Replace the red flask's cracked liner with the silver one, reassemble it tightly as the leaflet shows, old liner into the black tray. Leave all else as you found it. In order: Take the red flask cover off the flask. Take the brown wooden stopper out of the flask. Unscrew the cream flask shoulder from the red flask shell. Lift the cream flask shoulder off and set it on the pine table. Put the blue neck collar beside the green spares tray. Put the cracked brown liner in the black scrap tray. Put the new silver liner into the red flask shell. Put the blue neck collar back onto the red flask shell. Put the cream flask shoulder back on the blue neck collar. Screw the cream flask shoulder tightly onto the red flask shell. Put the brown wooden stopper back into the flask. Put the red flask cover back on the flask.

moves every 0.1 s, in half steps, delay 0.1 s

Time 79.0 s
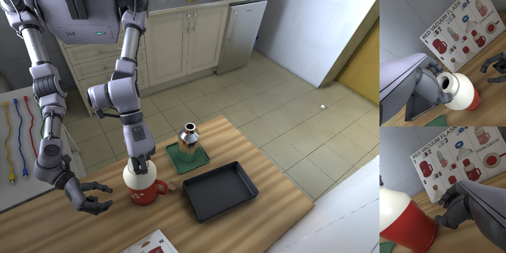C548 R443675319589542519521500402028t515526624i522568626m505568625r489540566l473538559e370635409 L470641335500600500468500595049t517486625i523421625m505422625r489460558l473462554e439633423

L502502499498608501500t498474495r500499498l500499498
L502502499501608502500
L500502500501608502500
L500502500501610502500r500498499l500499499
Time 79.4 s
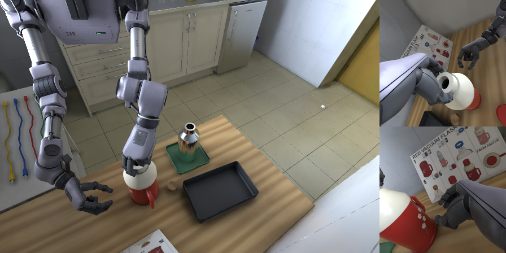C548 R443675319589542519521500402028t515526624i522568626m505568625r489540566l473538559e371635409 L470641335501600500546499589049t516486625i523421625m505422625r488459556l473461552e455631422

L503502501501608502500
L503500501501598504500
L501500502501578502500
L499500503501558502500t499479496i499512498m500511497
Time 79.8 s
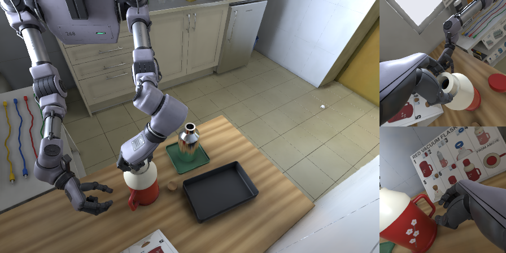C548 R443675319589542519521500402028t515526624i522568626m505568625r489540566l473538559e371635409 L470641334500600500594500535049t515486625i523421625m505422625r488457556l472460551e466613413

L499500503501540502500t500492499i500504500m500504499
L501500502500520500500t501500500i500499500m500499500
Lt500501500
L498500501500502500500i500499500m500499500
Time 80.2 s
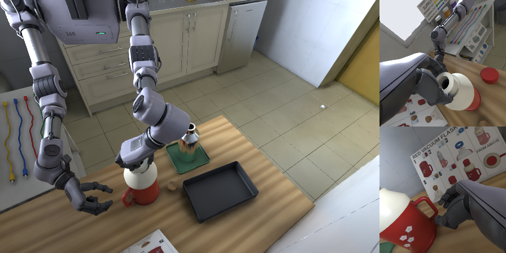C548 R443675319589542519521500402028t515526624i522568626m505568625r489540566l473538559e371635409 L470641335500600500599500511052t516487624i524419625m505421625r488457556l472460551e467595408

L498502501500502500500t499501500
L500500500t500502500i500498500m500497500
Lt500506500i501494500m500493500r500501502l500501502
Lt500508500i501492500m500491500r500502506l500501504
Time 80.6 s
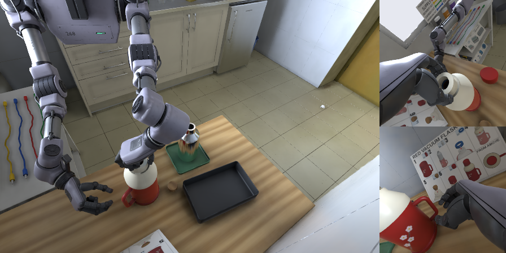C548 R443675319589542519521500402028t515526624i522568626m505568625r489540566l473538559e371635409 L470641335500600500599500510056t516489625i524418625m505419625r488457556l472460551e466594408

Lt499506500r500503507l500502506
Lt500502500m500497500r500502506l500502505
L500500500500498500500r500501505l500501504
L502500499500488500500t500499500l500500503
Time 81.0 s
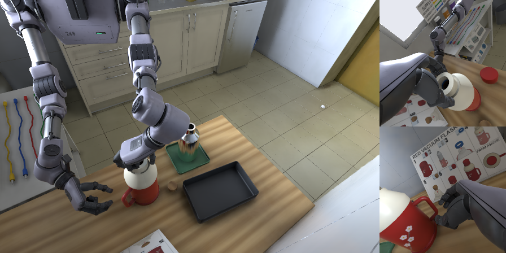C548 R443675319589542519521500402028t515526624i522568626m505568625r489540566l473538559e371635409 L470641335500600500599500510070t515496625i524411625m505411625r489460563l473463557e466594408

L503500501500472500500i500501500m500501500
L501500502500456500500t500496500i500505500m500505500
L499500503500446500500t500493500i499508500m500508500
L498500501500460500500t500490500i499510500m500510500
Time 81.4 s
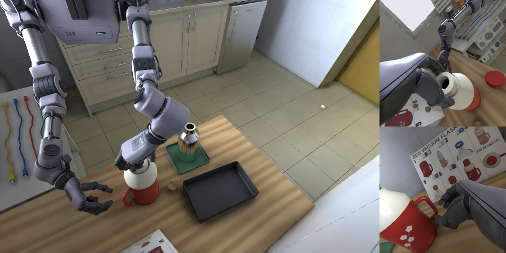C548 R443675319589542519521500402028t515526624i522568626m505568625r489540566l473538559e370635409 L470641335500600500594500535065t515494625i524414625m505414625r489460566l473462559e466608412

Lt500490500i500505500m500505500
L499500498500496500500t500497500i500499500m500501500
L502500499500500500500t500495500i500503500m500503499
L500500500501518502500t501485498i499509499m500509498r500499498l500500498
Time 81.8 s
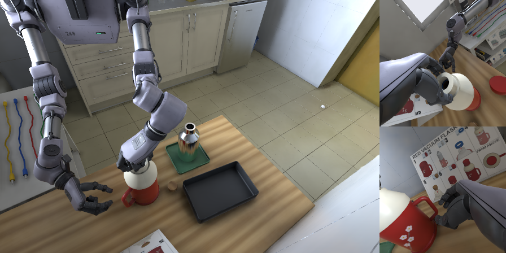C548 R443675319589542519521500402028t515526624i522568626m505568625r489540566l473538559e370635409 L470641335500600500588500547054t515487625i524418625m505419626r489460566l473462559e466616415

L500500500500538500500t501476495i499515498m500513496r500500497
L501500497500544500500t501475495m500513497l500500497
L499500498500544500500t499474495i499515498m500514497r500500497
L498498501500536500500m500514497r500500497l500500498
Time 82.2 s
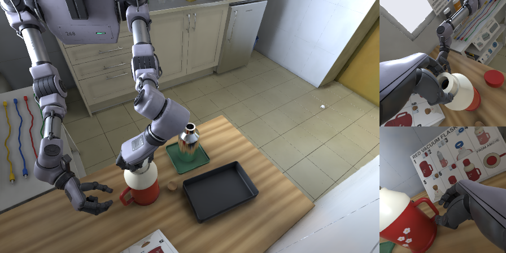C548 R443675319589542519521500402028t515526624i522568626m505568625r489540566l473538559e371635409 L470641335500600500597500523050t517486624i523421625m505421625r489460563l473462557e467606411

Ll500500498
L501500502r500500497l500500498
hold
Lr500499497l500499498
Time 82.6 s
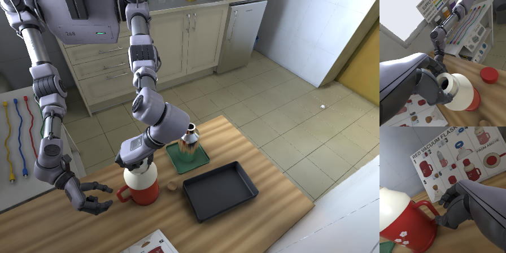C548 R443675319589542519521500402028t515526624i522568626m505568625r489540566l473538559e371635409 L470641335500600500599500511050t515486624i523421625m505421625r489460559l473462554e466595408

hold
hold
L503500501r500499499l500499498
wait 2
Lt502474495r500499499l500499499
hold
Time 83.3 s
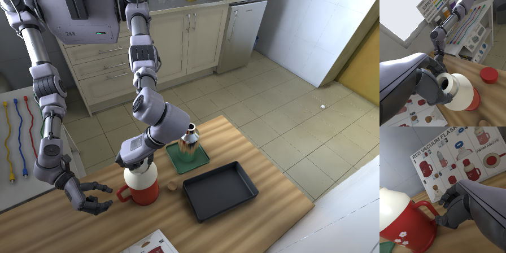C548 R443675319589542519521500402028t515526624i522568626m505568625r489540566l473538559e371635409 L470641335500600500599500511050t515486624i523421625m505421625r488458556l472460551e467595408

R503500501
R516500503
R531500505500502500500
R539498504500504500500 L503500501
R542500506500504500500t500501500i500497499m500499500
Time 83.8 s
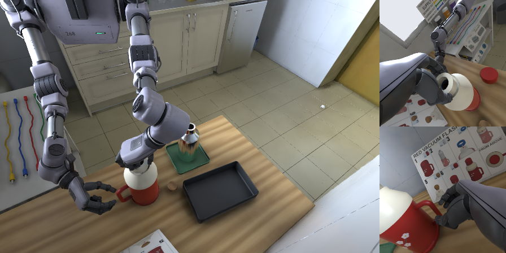C548 R448675320589542518519500402028t515526624i522568626m505568625r489540566l473538559e374633409 L470641335500600500599500511050t515486624i523421625m505421625r488457556l472460551e467595408

R537500503t500505500i499494499m500495500
R535498504500504500500
R524500503i500496500m500495500
Rt500503500i500497500m500495500
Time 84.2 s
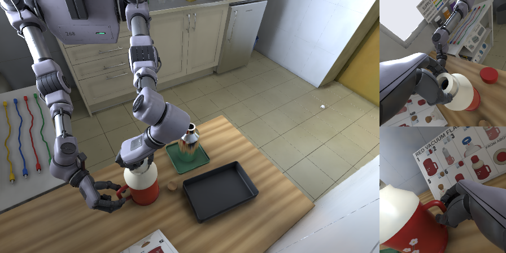C548 R455674321589542516517500402019t515530624i522563625m505564625r489540566l473538559e377630408 L470641335500600500599500511050t515486624i523421625m505421625r488457556l472460551e467595408

R500500500t500503500i500497500m500495500
Rt500503500i500496500m500495500
Rt500504500m500495500
Rt500504500i500496500m500495500
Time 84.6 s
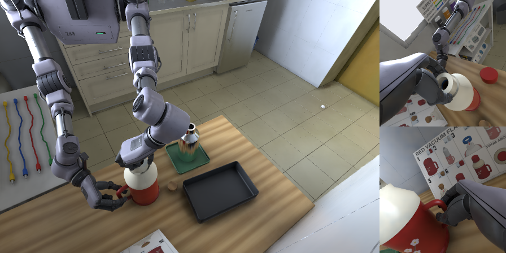C548 R455674321589542516517500401011t515533624i522559625m505558625r489540566l473538559e377629408 L470641335500600500599500511050t515486624i523421625m505421625r488457556l472460551e467595408

Rt500504500i500496500m500495500
Rt500504500i500496500m500495500
Rt500504500i500496500
Rt500504500i500496500 Lt503469492i499516497m500516496
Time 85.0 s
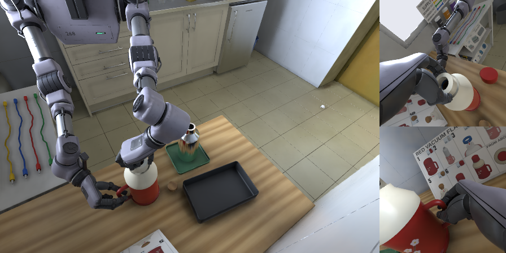C548 R455674321589542516517500401001t515538624i521555625m505553626r489540566l473538559e377629408 L470641335500600500599500511050t515486624i523421625m505421625r488457556l472460551e467595408

Rt500504500i500496500m500500499 L502500499t504468492m500517496
Rt500502500i500499500m500498499 L501500497500498500500t505459487i498521496m500521494
Rt501507497i500497498m500494497r500500499l500500499 Lt505458486i498523495m500523493
Rt502514494i499493497m500491496r500500497l500500497 Lt505457486
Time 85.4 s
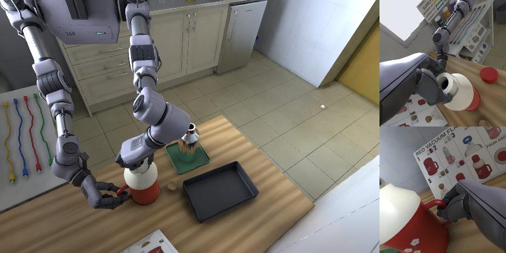C548 R455674321589542516517500401000t515540625i521553626m505552626r489540566l473538559e377629408 L470641335500600500599500511049t515485624i523421625m505421625r488457556l472460551e467595408

Rt502518492i499490496m500489495
Rt502519492i499491496m500489494r500500497
Rt503521491i499489495m500489494r500500497l500500498 L500504500
Rt504523489i499488494m500489493l500500498 L502504499502492499500
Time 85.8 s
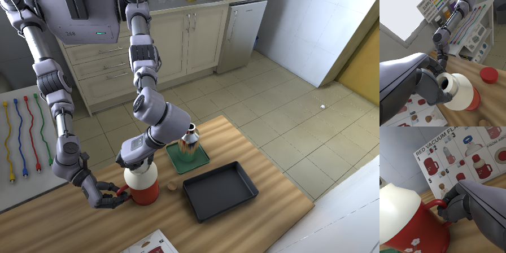C548 R456674321589542516517500401000t515543623i521551625m505549625r489540563l473538556e377629408 L470641335500600500599500511049t515485625i523421625m505421625r488457556l472460551e467594408

Rm500488493r500500497l500500498 L502504499502476499500
Rt504523489r500501497l500501498 L500504500499464498500
Rl500501498 L501504502499452498500
Ri499487494r500501497l500501498 L501506502500430500500t512457486
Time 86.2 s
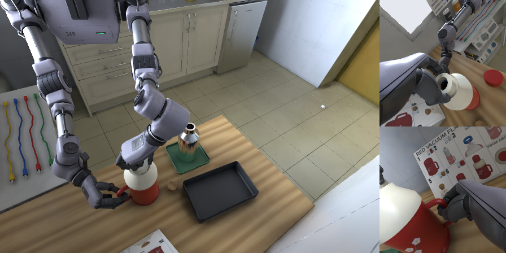C548 R456674321589542516517500401000t515545623i521552625m505550625r488541559l473538554e378629408 L470641335500600500596500529049t509485624i523421625m505420625r488457556l472460551e467605411

Ri499486494r500501498l500501498 L502506499500406500500
Rr500501498 L500504500500392500500t516458486i498523495
Rr500501499l500501499 L501504502500388500500t517457485
Rr500501499 L501504502500390500500
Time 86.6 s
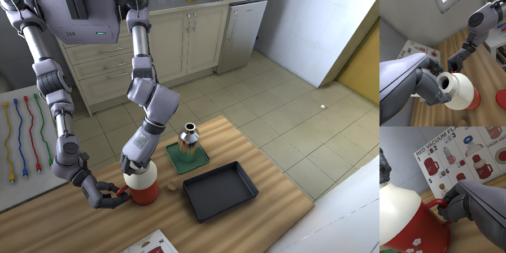C548 R456674321589542516517500402000t514545623i521552625m505550625r488542556l472539551e377629408 L470641335500600500556500583048t515485625i523421625m505423625r488457556l472460551e462626419

L501504502500392500500t506458485i498525494
L498504501500392500500
L496504501499392498500t501458485m500519493
L498504501501392497500
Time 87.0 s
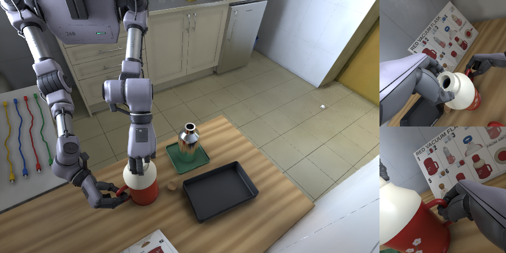C548 R456675321589542516517500401000t515545623i521552625m505549625r488543556l472540551e377629408 L471641335499600500480499598048t520485624i523421625m505424625r488457556l472460551e447634423

L497504499501392497500
L499504498499392498500
L499506498499394498500
L499506498501392497500t504456485i498522495m500518494
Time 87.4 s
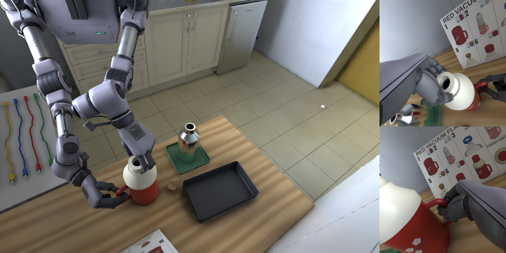C548 R456674321589542516517500401000t515545623i521552625m505549625r488543556l472540551e377629408 L470641335498600500416499554048t516486624i523422625m505424625r488457556l472460551e435629420

L500506500501398497500
L500506500499410498500
L502506499499428498500t505466491i499517497m500514496
L503506501501456497500t502488499i500506500m500505499
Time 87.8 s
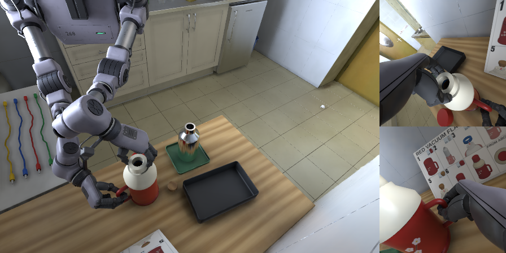C548 R456674321589542516517500401000t515545623i521552625m505549625r488543556l472540551e377629408 L470641334499600499401499487048t514486624i523422625m505424625r488457556l472460551e436612411

L501506504502478499500t501500500i500499500m500501500
Rm500488493 L501506504502490499500t501500500m500499500
L501506502t502500500i500498500
Li500498500m500498500
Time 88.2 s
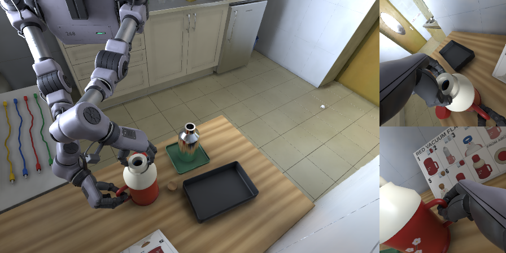C548 R456675321589542516517500401000t515545623i521552625m505549625r488543556l472540551e377629408 L470641335500600500404500471053t513490624i523421625m505423625r488457556l472460551e438602408

Lt502500500i500497500m500497500
Lt502504500i501494500m500493500r500501503l500501502
Lt503506500i501491500m500491500r500502506l500501504
Lt502507500i501491500m500491500r500502508l500501504
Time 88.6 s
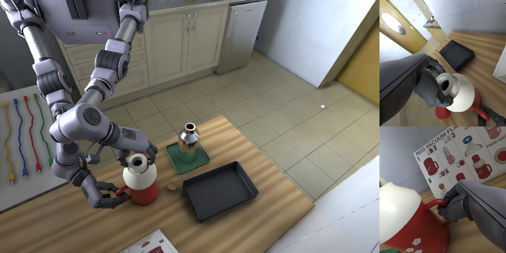C548 R456675321589542516517500401000t515545623i521552625m505549625r488543556l472540551e377629408 L471641335500600500404500471063t515494624i524415625m505416625r488459558l472461552e438602408

Lt501503500m500495500l500501505
L497498497498508501500t499500500i500499500r500501504l500501504
L494494495498524501500i500501500r500500503l500501504
L492496496500548500500t499498500i500502500r500500502
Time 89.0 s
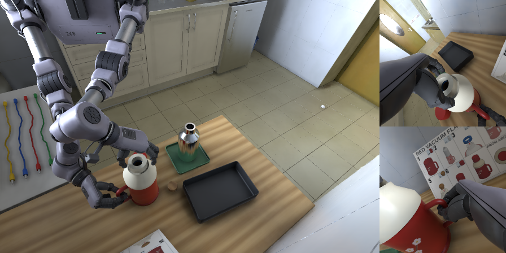C548 R456675321589542516517500401000t515545623i521552625m505549625r488543556l472540551e377629408 L470641334500600499403500476071t515497624i524410625m505412625r489460564l473462557e438604408

L495500497500574500500
L500502500500590500500
L503502501499600498500
L500500500499606498500
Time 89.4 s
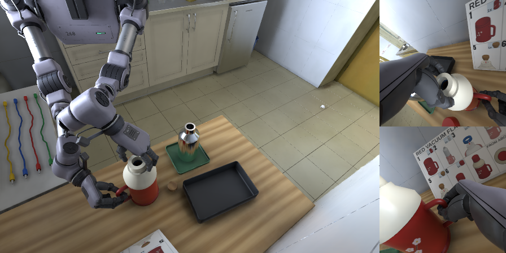C548 R456675321589542516517500401000t515545623i521552625m505549625r488543556l472540551e377629408 L470641334499600500406499533069t515495624i524411625m505412625r489460566l473462559e434621416

L500500500500608500500
L502500499500612500500
L500500500498610501500
L500500500500612500500
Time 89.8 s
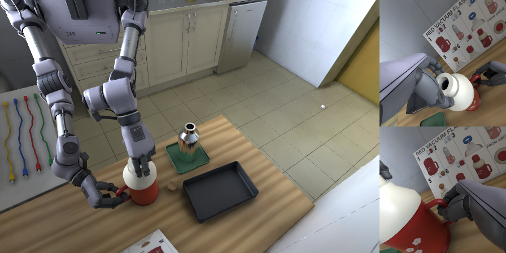C548 R456675321589542516517500401000t515545623i521552625m505549625r488543556l472540551e377629408 L470641334500600500469500595069t515495624i524411625m505412625r489460566l473462559e441633423

L500498500501612502500
L499496498501612502500
L500498500501612502500
L500500500501610504500
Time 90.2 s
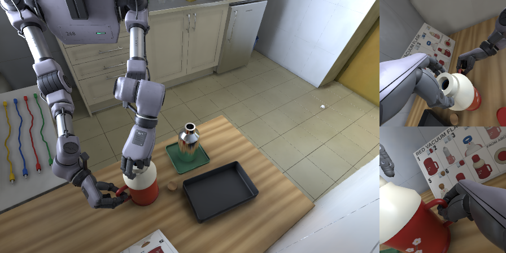C548 R456675321589542515517500401000t515545623i521552625m505549625r488543556l472540551e377629409 L470641334501600500541499591069t515495624i524411625m505412625r489460566l473462559e454631421

L502500499501606504500
Rm500488493 L502498499501596504500t500497500i500503500m500502500
L500498500501574502500t500493500i499506500m500505500
L500498500501548502500t500490500i499509500m500509500
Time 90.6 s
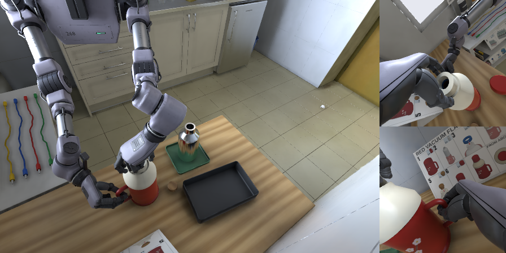C548 R456675321589542515517500401000t515545623i521552625m505549625r488543556l472540551e377629409 L470641334500600500592500538066t515494624i524413625m505412625r489460566l473462559e465614413

L498500501500536500500t500494500i499506500m500510500
L500498500500530500500t500495500i499505500m500505500
L501498502500518500500t500501500i500500501m500501500
L501498502t500491500i500505500m500503500r500500499
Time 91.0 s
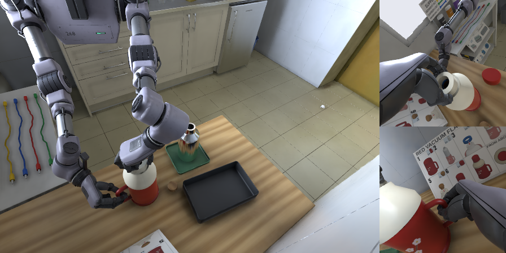C548 R456674321589542516517500401000t515545623i521552625m505548625r488543556l472540551e377629409 L470641334500600500599500512053t515488624i524419625m505420625r489460566l473462559e466593408

Lt501481498i499510499m500508498r500500497l500500497
L500500500502498499500t502473495i499514498m500512497
L501500497502488499500t502475495m500512497r500500497
L500500500500476500500t502474495i499515498m500514497r500500497l500500498
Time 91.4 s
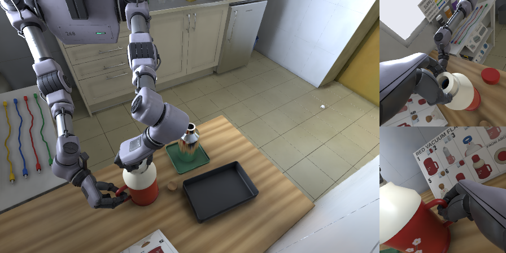C548 R455674321589542515517500401000t515545623i521552625m505548625r488543556l472540551e377629409 L470640334500600501599500514050t515485624i524420626m505421625r489460563l473462556e466592408

L501500502500470500500l500500498
L501500502500468500500r500500497l500500498
L502500499500448500500t505474495r500499497l500499498
L502500499500424500500
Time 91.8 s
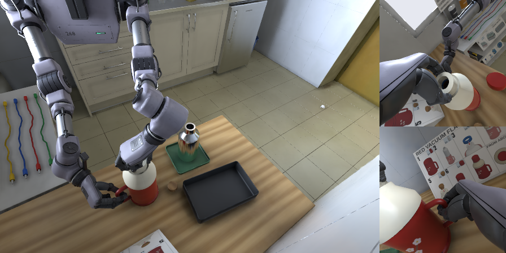C548 R456674321589542516517500401000t515545623i521552625m505548625r488543556l472540551e377629408 L470640334500600500590500543050t513485624i523420626m505421625r489459559l473462554e466613413

L498502501500408500500r500499497l500499498
L498502501500402500500
L500500500500396500500
L500502500500396500500r500499499l500499499
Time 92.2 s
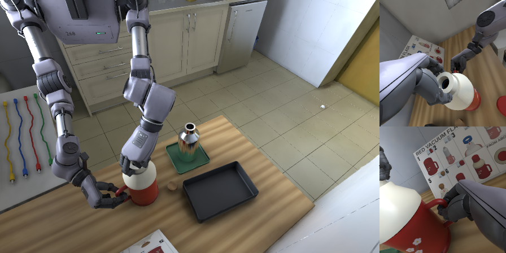C548 R455674321589542516517500401000t515545623i521552625m505548624r488543556l472540551e377629408 L470640334499600500547500588049t514485624i523420626m505422625r488458557l473461552e460627419

L499502498499394498500
L499502498501392497500
L497502499501396497500
L497502499501398497500
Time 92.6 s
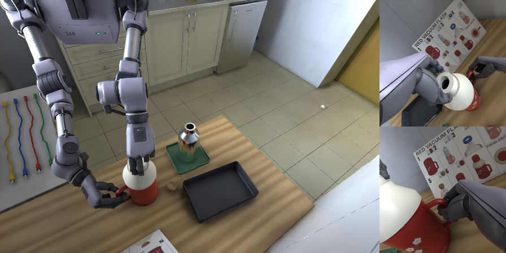C548 R455674321589542516517500401000t515545623i521552625m505548624r488543556l472540551e377629408 L470640334498600500470500595049t515486624i523420626m505422625r488458556l472460551e444633423

L499502498501396497500
L499502498501394497500
L497502499501394497500
L497504499502394499500
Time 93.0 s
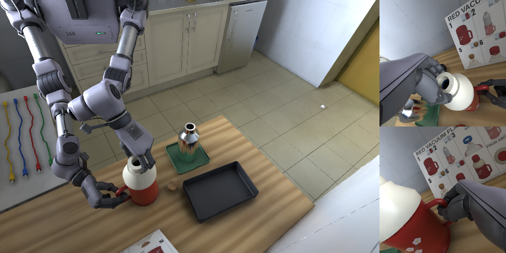C548 R455675321589542516517500401000t515545623i521552625m505548624r488543556l472540551e377629408 L470640334499600499407499538049t514486624i523421625m505422625r488458556l472460551e434624418

L499504498502402499500
L499504498502422499500
L500504500502444499500t503486498i499507499m500506498
L501504502504470499500t501500500i500501500m500501500
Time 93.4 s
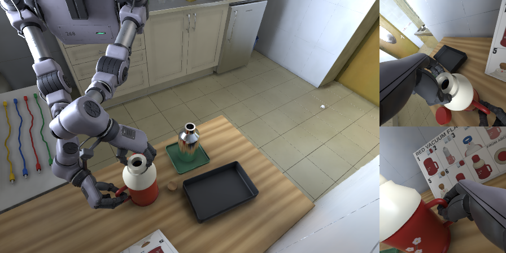C548 R456674321589542516517500401000t515545623i521552625m505548624r488543556l472540551e377629408 L470640334500600498402499482049t513486624i523421625m505422625r488458556l472460551e436610411

L501504502502488499500t500501500i500499500m500499500
Lt501500500
Lt501499500i500498500m500499500
Lt501500500i500498500m500499500
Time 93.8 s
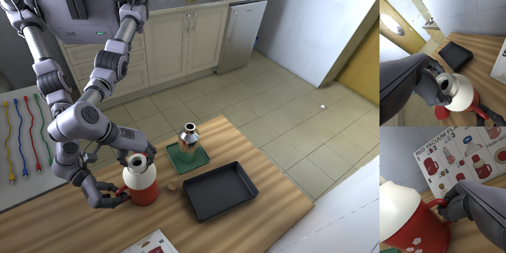C548 R455675321589542516517500401000t515545623i521552625m505548624r488543556l472540551e377629408 L470640334500600499404500473054t512489624i524420625m505421625r488458556l472460551e437603408

Lt501504500i500495500m500495500
Lt502507500i501492500m500491500r500502505l500501504
Lt502508500r500503506l501502505
L497500499t502504500r500502507l501502506
Lt501501500i500499500r500500505l500501504
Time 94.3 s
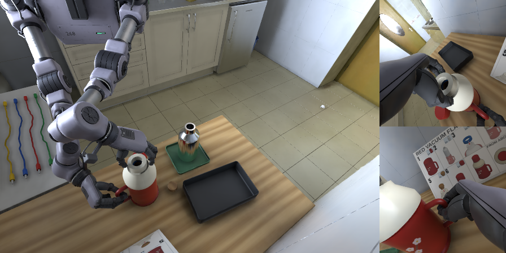C548 R455675321589542516517500401000t515545623i521552625m505548624r488543556l472540551e377629408 L470641334500600499404500473067t514495624i524412626m505413625r489460560l473461555e437603408

Lt500499500r500500504l500500503
Lt500499500
Ll500500501
L498498501500502500500
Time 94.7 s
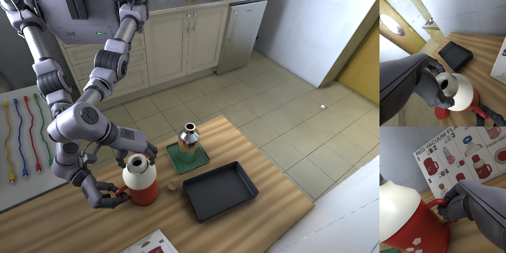C548 R455675321589542516517500401000t515545623i521552625m505548624r488543556l472540551e377629408 L470641334500600499404500473069t515496624i524411625m505411625r489460565l473462559e437602408

L497496499503516501500
L497496499503534501500
L498498501501560502500
L500500500500582500500
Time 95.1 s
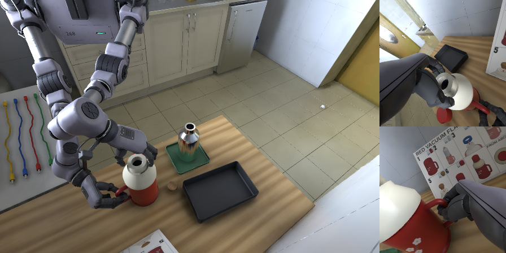C548 R456674321589542516517500401000t515545623i521552625m505548624r488543556l472540551e377629408 L469640334499600500400499491069t515495624i524411625m505411625r489460566l473462559e436607410

L501502502499594498500
L501500502499598498500
L501500502500600500500
L502500499500598500500
